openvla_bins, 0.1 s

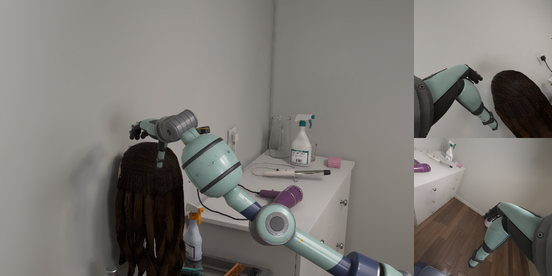R 740 93 1421, -1 96 28, 43 -25 87, 96, tips 15 -12 123, 21 106 124, 4 106 125, -13 107 122. L -155 33 1469, -28 71 64, 48 69 -55, 96, tips 15 12 123, 21 -106 124, 4 -106 125, -13 -107 122. Camera 1743, 1 -96 -28

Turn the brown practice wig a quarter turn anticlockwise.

128 128 128 128 128 128 255 128 128 128 128 128 128 128 128 128 128 128 128 128 130 129 128 128 128 255 128 128 128 128 128 128 128 128 128 128 128 128
